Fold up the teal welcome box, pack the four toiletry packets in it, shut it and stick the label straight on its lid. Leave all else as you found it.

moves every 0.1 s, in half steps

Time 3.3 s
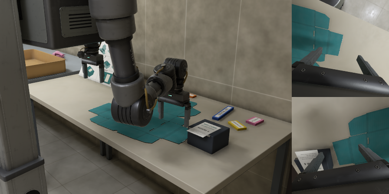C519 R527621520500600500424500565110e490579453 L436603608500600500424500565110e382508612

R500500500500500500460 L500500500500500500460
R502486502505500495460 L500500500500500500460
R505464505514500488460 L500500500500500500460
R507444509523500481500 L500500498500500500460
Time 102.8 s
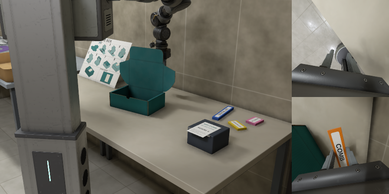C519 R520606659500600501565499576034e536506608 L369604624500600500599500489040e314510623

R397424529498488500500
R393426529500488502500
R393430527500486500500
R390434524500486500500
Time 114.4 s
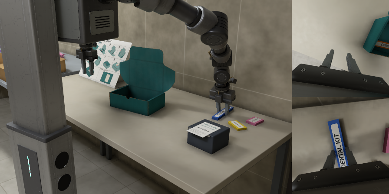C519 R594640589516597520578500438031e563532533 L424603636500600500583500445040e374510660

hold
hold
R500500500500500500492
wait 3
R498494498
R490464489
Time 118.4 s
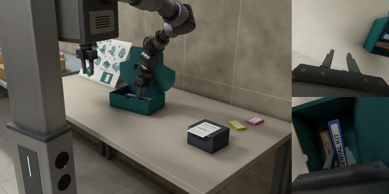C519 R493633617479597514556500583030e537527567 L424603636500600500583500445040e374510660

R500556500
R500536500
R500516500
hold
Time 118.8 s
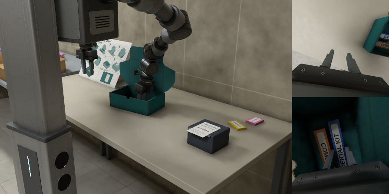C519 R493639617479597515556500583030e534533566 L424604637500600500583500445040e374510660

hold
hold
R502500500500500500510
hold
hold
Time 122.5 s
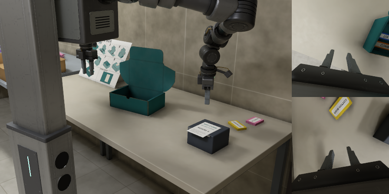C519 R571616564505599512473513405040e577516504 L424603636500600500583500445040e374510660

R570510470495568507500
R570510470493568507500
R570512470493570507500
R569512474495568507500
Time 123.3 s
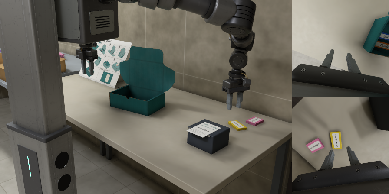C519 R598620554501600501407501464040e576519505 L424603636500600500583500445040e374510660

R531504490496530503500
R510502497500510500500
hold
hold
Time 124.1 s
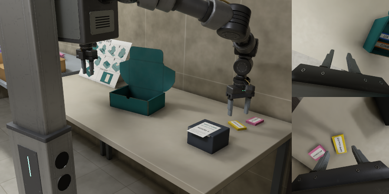C519 R601628553500600500404500472069e574524510 L424604636500600500583500445040e374510660

R504562501
R502566500
R500556498
R500538500
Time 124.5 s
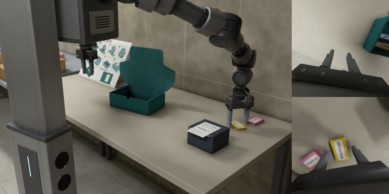C519 R601639553500600500404500472069e569532516 L424603636500600500583500445040e374510660

hold
R500506500
hold
hold
hold
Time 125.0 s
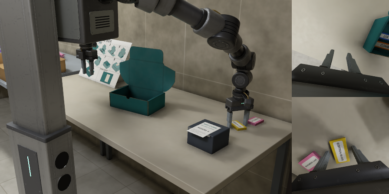C519 R601641553500600500404500472069e568534517 L424603636500600500583500445040e374510660

R500500500500500500468
hold
hold
hold
hold
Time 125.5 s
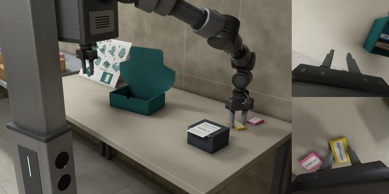C519 R601641553500600501404500472044e568534517 L424603636500600500583500445040e374510660

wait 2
R500498500500500500493
R500498500500500500504
hold
R496482501
R490448503e528458470
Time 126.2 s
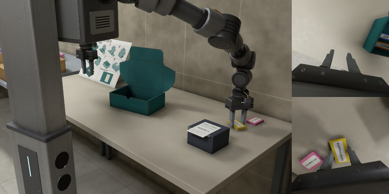C519 R601639554500600500404500472043e569533517 L424604637500600500583500445040e374510660

R477424509500498500500
R456422514500494500500
R429436524498488502500
R406450536498484502500
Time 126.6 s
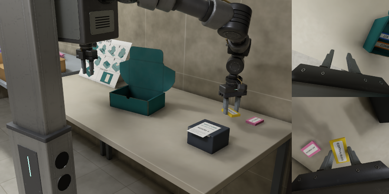C519 R591625557500600500405500468043e574523509 L424603636500600500583500445040e374510660

R387462544498480502500
R379468545500480500500
R377470548500480500500
R373470546500480502500e492498546
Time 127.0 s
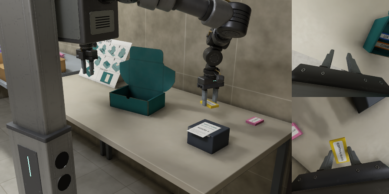C519 R568619566501600500410501455043e574523511 L424603636500600500583500445040e374510660

R375468548500480502500
R375466548500478502500e484488575
R378464552500478500500e481472592
R380464549498478500500e474464603
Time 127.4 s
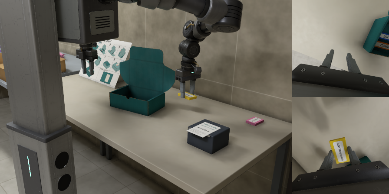C519 R545612575500600501418501443043e572520524 L424603636500600500583500445040e374510660

R378464552498480500500e465460610
R378466554498480502500e454458616
R381470559500478500500e442462617
R384478563500476500500e431478611
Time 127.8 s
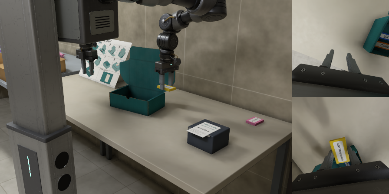C519 R522606586500600500427500432043e563512546 L424604636500600500583500445040e374510660

R388492566500476500500e422496602
R395512571500476502500
R408534576500476502500
R422556580500476500500
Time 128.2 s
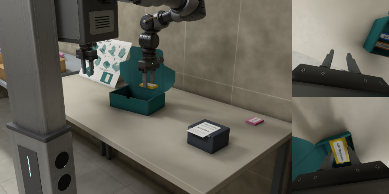C519 R502609600500600500439499421043e547514564 L424603636500600500583500445040e374510660

R444554564502480500500
R471534534
hold
hold
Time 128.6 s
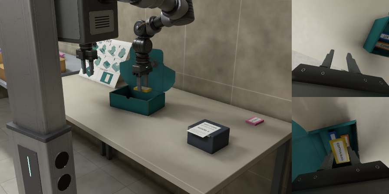C519 R497615606500600500444500417043e537519570 L424604637500600500583500445040e374510660

R502498498500500500500
hold
hold
hold
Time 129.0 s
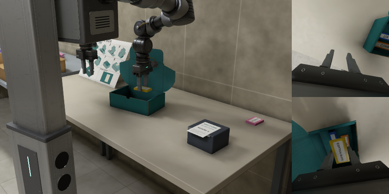C519 R497615606500600500444500417043e537519570 L424604637500600500583500445040e374510660

hold
R502538502
R503574504
R500598502e469558496
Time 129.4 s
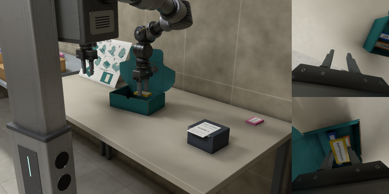C519 R497624607500600500444500417043e535523570 L424603636500600500583500445040e374510660

R500592502e469552496
R500566500
R502540498
R502516500
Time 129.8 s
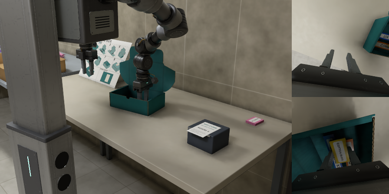C519 R497636607500600500444500417043e530531570 L424603636500600500583500445040e374510660

hold
hold
R498500500
hold
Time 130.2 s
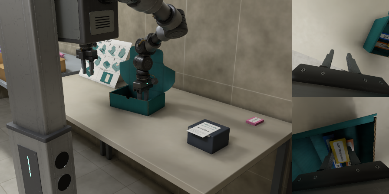C519 R497636607500600500444500417043e530532569 L424604637500600500583500445040e374510660

hold
R502500500500500500511
hold
R500500500
hold
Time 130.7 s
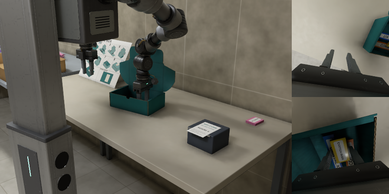C519 R497636607500600500444500417054e530532569 L424603636500600500583500445040e374510660

R500494500
R500468498
R502440498
R509420493
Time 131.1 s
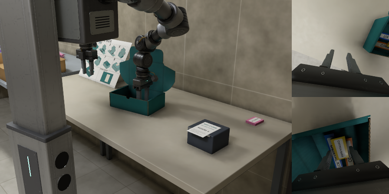C519 R497631607500600500444500417054e532528570 L424604636500600500583500445040e374510660

R520416485500504500500
R540422472506522501500
R561434461510544501500e587462445
R588452449514560502500e600474419
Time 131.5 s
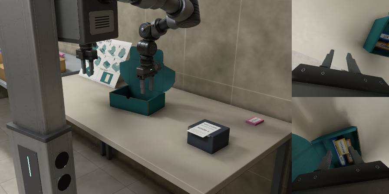C519 R504616603500600504434503425054e545520564 L424604637500600500583500445040e374510660

R605468443516566502500e599482403
R617484439516564502500e595492388
R623492440516562500500e586494381
R625498442516560500500e575496376
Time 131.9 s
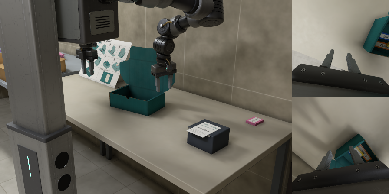C519 R525611592504599515409509460054e563517544 L424603636500600500583500445040e374510660

R623502444516558500500e563498376
R626506446516556502500e551498378
R626508446514554502500e541498379
R628510448514552500500e532496386
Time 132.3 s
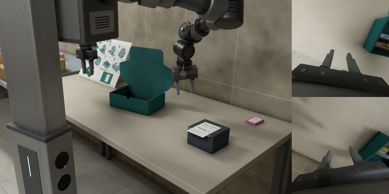C519 R549612581510597522401511498054e574517520 L424603636500600500583500445040e374510660

R628512448514552500500e522496398
R626512448514550500500e515498405
R626510450514550500500e510496414
R630512451514550500500e506498426
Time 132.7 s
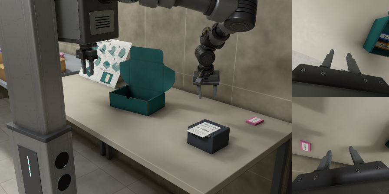C519 R574614571518595526406509533054e577516502 L424603636500600500583500445040e374510660

R631514455514550500500e502498443
R631516457514550500500e500502456
R630516459514550498500e498506470
R632520461514550498500e496514484
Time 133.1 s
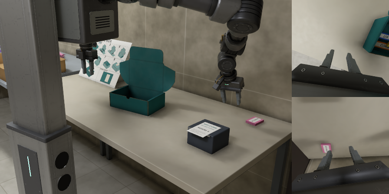C519 R599617563527592527422504562054e577516493 L424603636500600500583500445040e374510660

R625518468514546498500e496516499
R584512480510530499500
R537504493504514499500
hold
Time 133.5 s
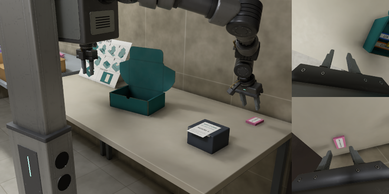C519 R617620558533591527437500578054e577519493 L424603636500600500583500445040e374510660

hold
hold
hold
hold
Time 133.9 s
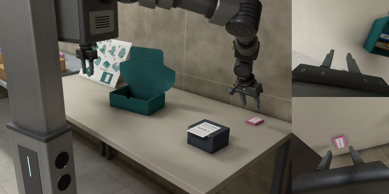C519 R616620558533591526438500578054e577519493 L424603636500600500583500445040e374510660

R498502500
R498502500
hold
hold
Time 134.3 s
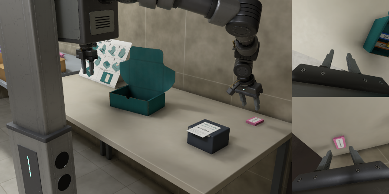C519 R616620558533591526438500578054e577519493 L424603636500600500583500445040e374510660

R507520505500500500520
R516540510
R520554513
R520554515
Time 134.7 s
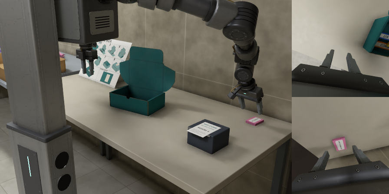C519 R619626560533591526438500578074e575523498 L424603636500600500583500445040e374510660

R521560517
R523562517
R516548514
R509530509
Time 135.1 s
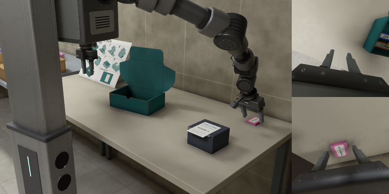C519 R622638563533591526437500578074e571533508 L424603636500600500583500445040e374510660

R507514505
R505512503
hold
hold
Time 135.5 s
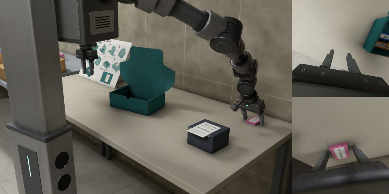C519 R623640564533591526437500578074e569535511 L424603636500600500583500445040e374510660

hold
hold
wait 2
R502498498
hold
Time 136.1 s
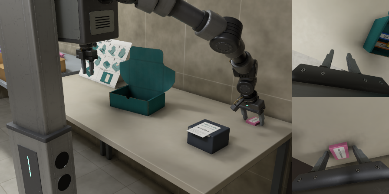C519 R624640564533591526438500578074e569535511 L424603636500600500583500445040e374510660

hold
hold
R500500500500500500468
hold
hold
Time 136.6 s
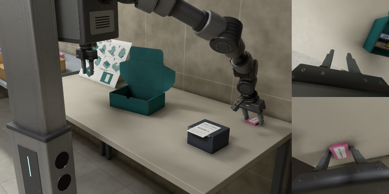C519 R624640564533591526438500578056e569535511 L424603636500600500583500445040e374510660

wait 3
R500500500500500500493
R500500500500500500504
hold
hold
R496494499
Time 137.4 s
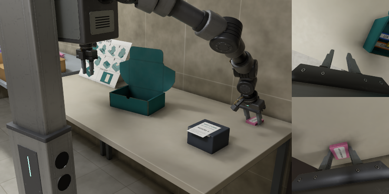C519 R624640564533591526438500578048e569535511 L424603636500600500583500445040e374510660

R483466492
R468436486500498500500e535438434
R446422489500490500500e536430426
R425430498500480502500e527438436
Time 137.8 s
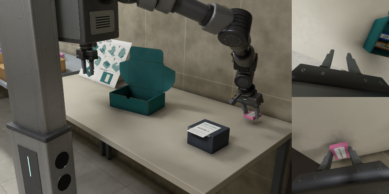C519 R618630562533590527436501577048e574526501 L424603636500600500583500445040e374510660

R403444516500468502500e517454449
R385454528500458502500e511466464
R374464536500452500500e507476479
R364468541500448500500
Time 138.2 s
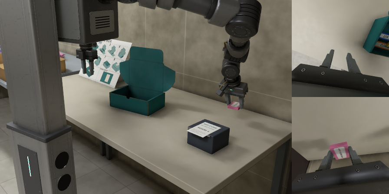C519 R598621566525590534419500559048e577519493 L424603636500600500583500445040e374510660

R362470542500448502500
R363468544500448502500
R365470543500448502500e502494526
R363470546500448500500e502492540
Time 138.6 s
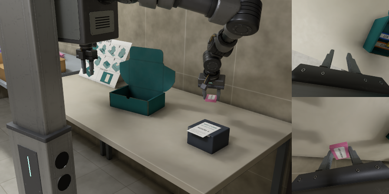C519 R572615574512590541404500528048e577518495 L424603636500600500583500445040e374510660

R365470545500448500500
R363470548500448500500
R365470547498448502500
R367472547498450502500
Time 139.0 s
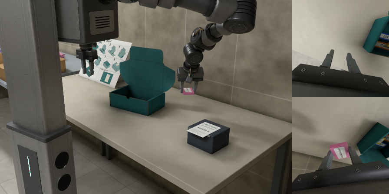C519 R546609583498590543400501494048e577518505 L424603636500600500583500445040e374510660

R368476551500448500500e483500593
R370480555500450500500
R369486557500448500500
R371492559500450500500
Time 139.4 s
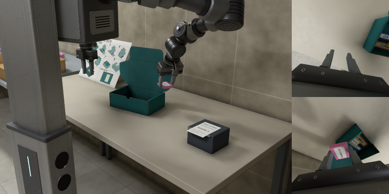C519 R521605593484591539408500461048e572518524 L424603636500600500583500445040e374510660

R375502562500452500500e448510614
R376508568500452500500e436510618
R383520569500454500500e425514614
R385528573500456500500e416520607
